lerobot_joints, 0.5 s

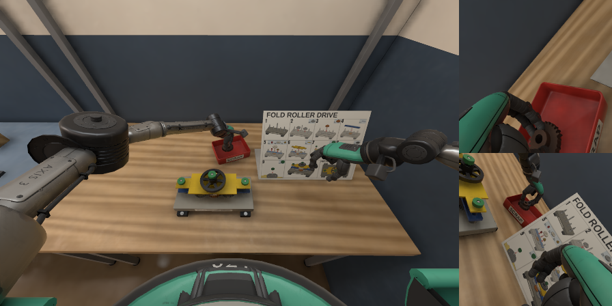R joints 100 98 -113 129 82 -43 -4, 370 -297 196, -1 0 -100, 82 57 -1, 38, tips 15 21 124, 24 73 126, 6 74 125, -10 40 66, -21 39 59. L joints 79 11 -108 57 58 -38 50, 622 9 69, 1 3 -100, -95 30 0, 20, tips 15 -28 125, 24 -62 125, 6 -62 126, -10 -43 56, -22 -41 51. Torso joints 368. Base. Head 0 47. Camera 91 -1 604, 66 0 -75, 0 -100 0
{"right_j1.pos": 99.7, "right_j2.pos": 97.6, "right_j3.pos": -112.9, "right_j4.pos": 128.6, "right_j5.pos": 82.5, "right_j6.pos": -42.9, "right_j7.pos": -4.0, "right_grip.pos": 40, "right_thumb_x.pos": 15.0, "right_thumb_y.pos": 20.6, "right_thumb_z.pos": 124.4, "right_index_x.pos": 23.9, "right_index_y.pos": 73.4, "right_index_z.pos": 125.7, "right_middle_x.pos": 6.3, "right_middle_y.pos": 73.8, "right_middle_z.pos": 125.2, "right_ring_x.pos": -9.6, "right_ring_y.pos": 40.3, "right_ring_z.pos": 65.9, "right_little_x.pos": -21.0, "right_little_y.pos": 38.7, "right_little_z.pos": 59.3, "left_j1.pos": 78.6, "left_j2.pos": 11.0, "left_j3.pos": -108.3, "left_j4.pos": 56.6, "left_j5.pos": 58.1, "left_j6.pos": -37.8, "left_j7.pos": 50.5, "left_grip.pos": 20, "left_thumb_x.pos": 15.4, "left_thumb_y.pos": -27.7, "left_thumb_z.pos": 124.7, "left_index_x.pos": 24.0, "left_index_y.pos": -62.1, "left_index_z.pos": 125.3, "left_middle_x.pos": 6.2, "left_middle_y.pos": -62.4, "left_middle_z.pos": 126.2, "left_ring_x.pos": -10.0, "left_ring_y.pos": -43.2, "left_ring_z.pos": 55.7, "left_little_x.pos": -22.0, "left_little_y.pos": -41.5, "left_little_z.pos": 50.8, "t1.pos": 367.7, "forward.pos": 0.0, "left.pos": 0.0, "turn_left.pos": 0.0, "pan.pos": 0.0, "tilt.pos": 47.1}

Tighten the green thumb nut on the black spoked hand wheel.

{"right_j1.pos": 99.7, "right_j2.pos": 97.6, "right_j3.pos": -112.9, "right_j4.pos": 128.6, "right_j5.pos": 82.6, "right_j6.pos": -42.8, "right_j7.pos": -4.1, "right_grip.pos": 40, "right_thumb_x.pos": 15.0, "right_thumb_y.pos": 20.2, "right_thumb_z.pos": 124.5, "right_index_x.pos": 23.2, "right_index_y.pos": 73.8, "right_index_z.pos": 125.2, "right_middle_x.pos": 6.2, "right_middle_y.pos": 73.8, "right_middle_z.pos": 125.1, "right_ring_x.pos": -9.7, "right_ring_y.pos": 40.4, "right_ring_z.pos": 65.8, "right_little_x.pos": -20.7, "right_little_y.pos": 38.7, "right_little_z.pos": 59.3, "left_j1.pos": 73.6, "left_j2.pos": 7.0, "left_j3.pos": -108.2, "left_j4.pos": 48.2, "left_j5.pos": 56.6, "left_j6.pos": -33.8, "left_j7.pos": 49.2, "left_grip.pos": 5, "left_thumb_x.pos": 16.3, "left_thumb_y.pos": -40.6, "left_thumb_z.pos": 121.7, "left_index_x.pos": 22.1, "left_index_y.pos": -54.5, "left_index_z.pos": 122.7, "left_middle_x.pos": 6.4, "left_middle_y.pos": -56.4, "left_middle_z.pos": 123.9, "left_ring_x.pos": -10.1, "left_ring_y.pos": -43.4, "left_ring_z.pos": 55.6, "left_little_x.pos": -21.7, "left_little_y.pos": -41.5, "left_little_z.pos": 50.7, "t1.pos": 367.9, "forward.pos": 0.1, "left.pos": 0.0, "turn_left.pos": 0.0, "pan.pos": 0.0, "tilt.pos": 46.9}
